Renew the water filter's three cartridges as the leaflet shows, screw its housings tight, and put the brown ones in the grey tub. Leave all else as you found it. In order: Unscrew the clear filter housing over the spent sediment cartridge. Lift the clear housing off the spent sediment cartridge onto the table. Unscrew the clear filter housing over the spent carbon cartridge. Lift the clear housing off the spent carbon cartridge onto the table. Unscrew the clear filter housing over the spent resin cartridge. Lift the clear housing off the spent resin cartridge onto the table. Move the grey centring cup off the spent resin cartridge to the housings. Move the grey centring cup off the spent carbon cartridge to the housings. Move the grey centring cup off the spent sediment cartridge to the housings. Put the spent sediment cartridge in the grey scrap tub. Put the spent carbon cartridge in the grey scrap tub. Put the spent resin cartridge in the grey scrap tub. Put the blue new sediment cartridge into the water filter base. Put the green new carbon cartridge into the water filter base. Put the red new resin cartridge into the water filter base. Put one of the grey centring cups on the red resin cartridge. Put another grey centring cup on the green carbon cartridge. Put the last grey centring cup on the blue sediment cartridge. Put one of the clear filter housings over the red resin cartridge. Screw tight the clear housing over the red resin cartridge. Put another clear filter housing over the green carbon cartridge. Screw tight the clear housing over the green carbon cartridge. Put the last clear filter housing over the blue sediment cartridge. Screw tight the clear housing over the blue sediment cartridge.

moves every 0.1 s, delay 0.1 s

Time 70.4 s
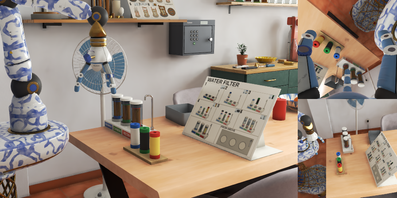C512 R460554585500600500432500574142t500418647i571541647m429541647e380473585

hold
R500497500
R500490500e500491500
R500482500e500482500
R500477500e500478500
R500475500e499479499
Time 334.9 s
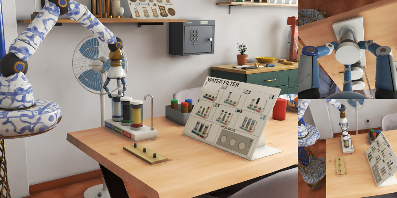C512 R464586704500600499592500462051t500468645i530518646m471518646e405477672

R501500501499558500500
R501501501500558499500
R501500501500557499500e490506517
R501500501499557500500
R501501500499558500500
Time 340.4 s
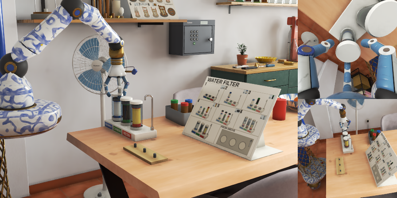C512 R465584704500600500431500428069t500458647i537522647m463521647e426482645

Rt500505500i491494500m509495500
Rt500505500i495497500m505497500
Rt500501500i498499499m502499499
R500500500500501500500t500508498i489494496m511494496
R500500500500505500500t500516495i478488491m522487491
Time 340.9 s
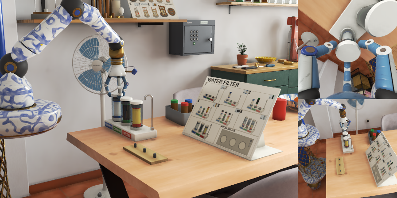C512 R465584704500600500430500429056t500466646i532518647m468518647e425482645

R500500500501525500500t500524490i469482484m532482484
R501499500501546500500i468483484m532481484
R501499500500556500500i468484485m531482485
R500499500500558500500t500520492i469485486m530483486
R500499500500558499500i470486487m529483486
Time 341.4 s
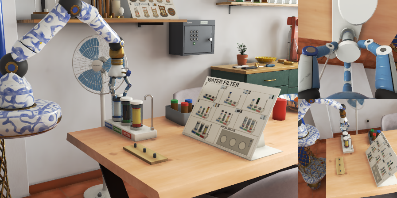C512 R465584704500600500400500502052t500468645i531516646m470518646e422479649

R500499499500557499500
R500499500500557500500t500519493i470487487m528483487
R500499500500558500500
R500499500500558499500
R500499500500557499500
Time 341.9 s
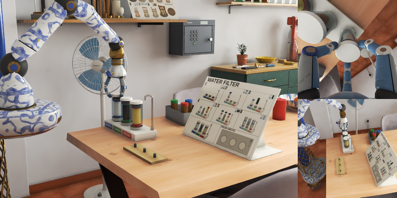C512 R465584704500600500456500590052t500468646i531516646m470517646e416477656

R500499500500557500500e489497515
R500499500500558500500
R500499500500558499500t500519493i470488488m527484488
R500499500500557499500
R500499501500557500500
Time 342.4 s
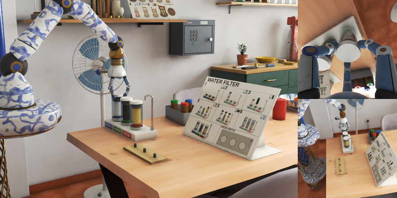C512 R464585704500600500560500580052t500468646i531516646m469517646e411476663

R500499501500558500500
R501499500500558499500
R501499500500558499500t500519493i472489488m528486488
R500499500500557500500
R500499500500557500500
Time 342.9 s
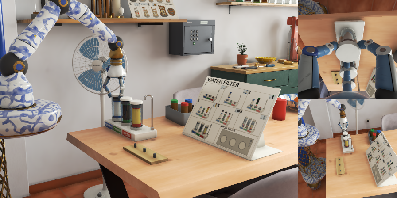C512 R464585704499600500598501481052t500468646i531517646m469517646e406476670

R500499500500557500500t500518493i472489489m528486488
R501499500500558500500
R501499500500557499500m528487488
R500499500499557499500e488505516
R500499500500557500500
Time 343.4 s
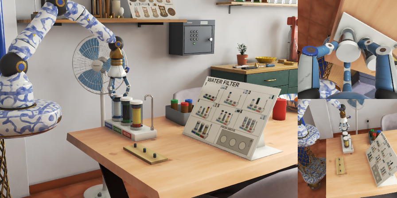C512 R464585704500600500528500404052t500468646i531517646m469517646e401478677

R501499500500558500500
R500499500500558500500
R500499500500557500500
R500499499500557500500
R500499500500553500500
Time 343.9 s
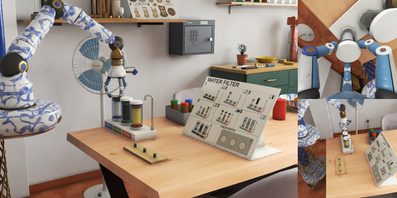C512 R465585704500600500427500432052t500468646i531517646m469518646e397482684

R500499500500533500500
R500499500500511500500
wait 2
Rt500509497i485494495m514492495
Rt500501500i499500500m501500500
R499499500500499500500t500499500i501500500m499500500
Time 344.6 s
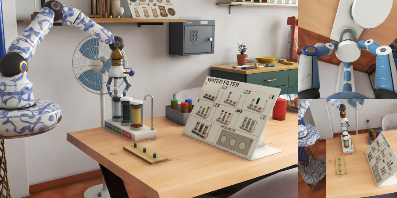C512 R465585704500600500410500456054t500468646i532518646m469518647e396483687

R499499500t500498500i501501500m499501500
R500499500500498500500t500498500i501501500m499501500
R500499500500492500500t500498500i501501500m498501500
R499500500500473500500t500493500i504503500m495503500
R499500500500453500500i504503500m496502500
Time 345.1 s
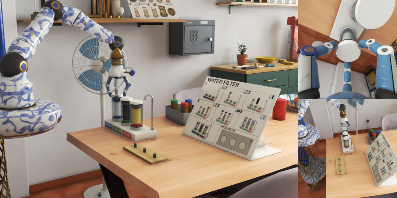C512 R465585705500600500421500438061t500463646i535519647m466520647e396482685

R499500500500444500500i503502500
R500499500500442500500t500498501i501501500e507494488
R499500499500442500500t500499501
R499500499500443500500
R500499499500443501500
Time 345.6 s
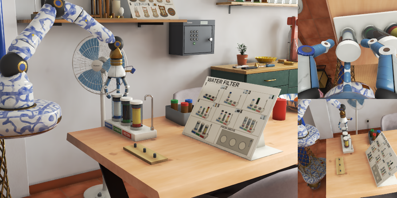C512 R464585704500600500519500402069t500458647i537521647m463521647e401479678

R500499499500443501500
R500500499500442500500
R499500499500442500500
R500499499500443501500
R500499499500443501500
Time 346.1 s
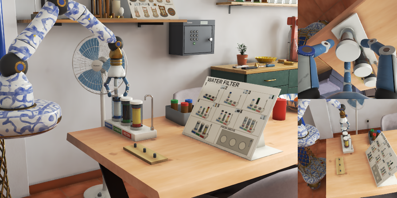C512 R464585704500600500596500473069t500458647i537521647m463521647e406476670

R501500499500442501500
R500500499500442500500
R500500500500443500500
R501500500500443501500
R502500500500442501500
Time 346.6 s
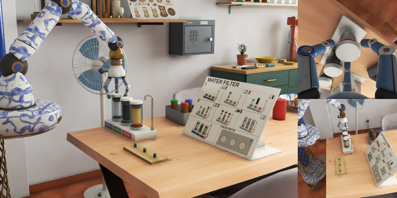C512 R464585704500600500567500574069t500458647i537521647m463521647e411476663

R501500499500442500500e507500491
R500500499500443500500
R500500500500443500500
R501500501500443501500
R500499501499442501500
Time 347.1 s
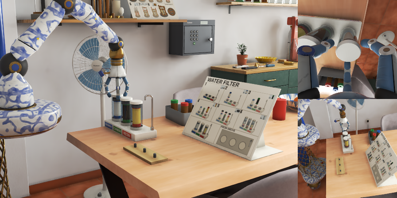C512 R465585704500600500464500593069t500458647i537521647m463521647e416477657

R500499500500442500500
R500500500500443500500
R500500500500443500500
R500500501500442500500
R500500501500443500500
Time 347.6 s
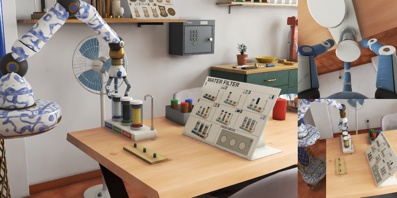C512 R465585704500600500400500509069t500458647i537521647m463521647e421479650

R500500501500447500500
R500500500500467500500
R500500499500489500500
hold
hold
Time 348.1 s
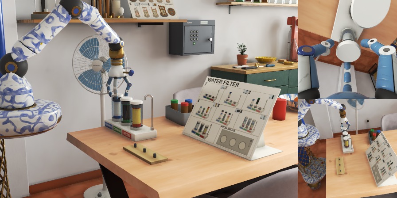C512 R465585704501600500409501459069t500458647i537521647m463521647e424481647

Rt500506500i495497500m505497500
Ri491495500m509495500
Rt500506500m504497500
R500499500500501500500t500506500i496497500m505497500
Rt500504498i495497498m506497498
R500500500500505500500t500512496i484491494m517490494
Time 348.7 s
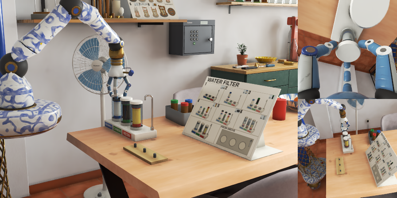C512 R465585704501600500408501460056t500466647i532518647m468518647e424481647

R500500500500524500500t500518493i474486489m526485489
R500500500500543500500t500521492i471485486m529483486
R500499500500552500500t500521492i470484486m530483486
R500499499500554500500i470485486m529483486
R500499499500554499500t500520492m528484486
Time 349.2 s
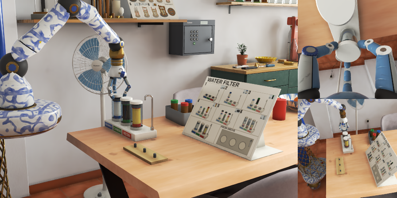C512 R465585704500600500406500534052t500468646i531516646m470517646e420479652

R500499500500554499500i471486487m527484487
R500499500501554500500e489496514
R500499500501554500500
R500499500500554499500t500519493i471487488
R500499500500554499500
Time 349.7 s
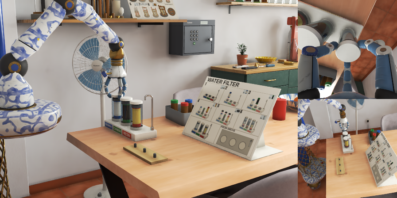C512 R465585704500600500482500598052t500468646i532516646m470517646e415477658

R500499500500554500500
R500499500500554500500
R500499501500554499500
R500499501500554499500
R500499500500554500500
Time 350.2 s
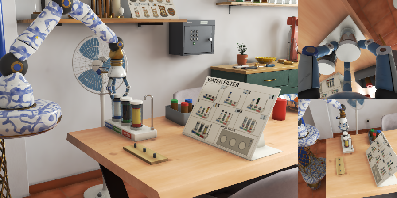C512 R464585704499600500576500565052t500468646i531516646m470517646e410476664

R500499500500554500500
R500499501500554499500
R500499500499554499500
R501499500499554500500t500519493i472488488m527485488
R501499500500554500500
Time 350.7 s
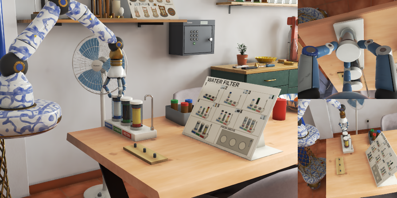C512 R464585704499600500595501468052t500468646i531516646m469516646e406477671

R500499500500554499500
R500500500499554500500
R501499500499554500500e490505516
R501499500500554500500
R500500500500554500500
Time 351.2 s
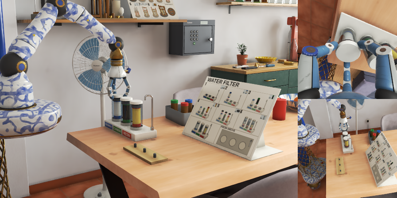C512 R465585704500600501520501402052t500468646i530517646m469516646e401479678

R500500500500554500500
R500499500499554500500
R500499500499554500500
R501500500500554500500t500518493i472489489m526485488
R501500499500551500500
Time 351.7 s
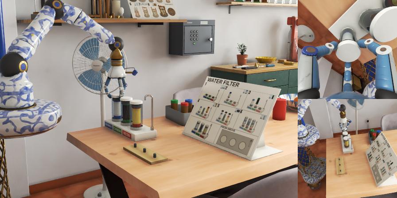C512 R465586705500600500427500432052t500468646i534511646m474523646e397482685

R500499499500533500500t500517494i468498489m519476488
R499499500t500516494i468506490m514469489
R499499500500503500500t500514495i470512492m510465490
Rt500512496i472514493m507465491
Rt500509498i479509496m507474495
Rt500503499i495501499m504494499
R498499501500502500500t500500499i501500500m501501500
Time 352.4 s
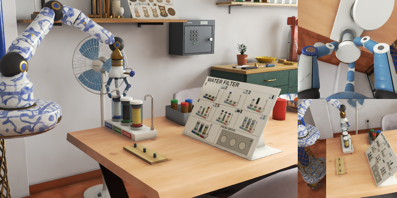C512 R465586704500600500411500454052t500468646i533505645m477529646e396483687

Rt500499500i501500500m500501500
R499498501t500499500i501502500m498500500
R499493500500500500500t500498500i501502500m497500500
R499486500500499500500t500495500i504506500m493500500
R499477499500493500500t500491501i506509501m490497501
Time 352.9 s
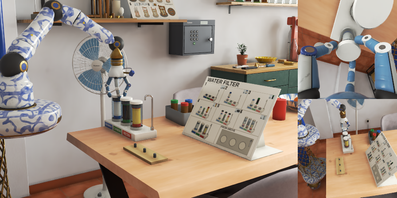C512 R465584704500600500411500455058t500465646i537506645m475530645e395482686

R498472498499485500500t500493501i502513501m490495501
R494469496500469500500i499511501m493493501
R489467492500455501500m496495500e490479476
R485466488499447500500i498504500m497497500
R482467487499444500500m498498500
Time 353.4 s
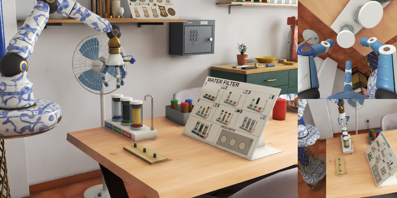C512 R461567702501600501448501415069t500458647i538520646m464523647e389471674

R480467485500443501500m499499500
R480469484500444501500
R480473484499448501500
R482480486499456501500
R490489492499474501500
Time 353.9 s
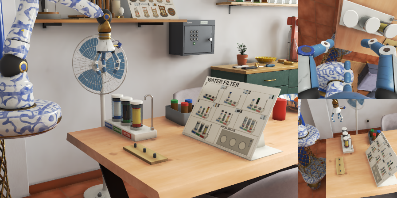C512 R451551694500600501547501412070t500457647i537521646m463522646e382461655

hold
hold
hold
hold
hold
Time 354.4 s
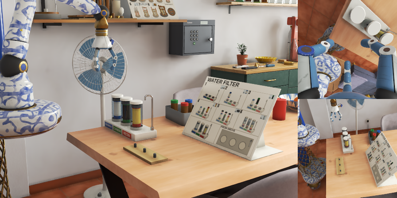C512 R449549692500600500559500419070t500457647i537521646m463522646e382460654

hold
hold
hold
hold
hold
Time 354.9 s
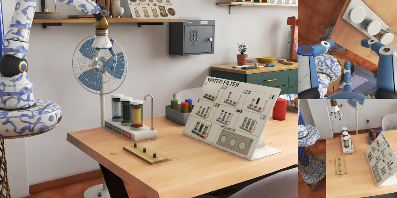C512 R449549692499600500559500419070t500457647i537521646m463522646e382460654

hold
hold
hold
hold
hold
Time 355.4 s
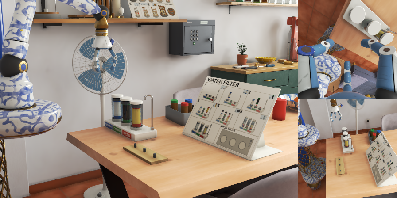C512 R449549692499600500559500419070t500457647i537521646m463522646e382460654

done
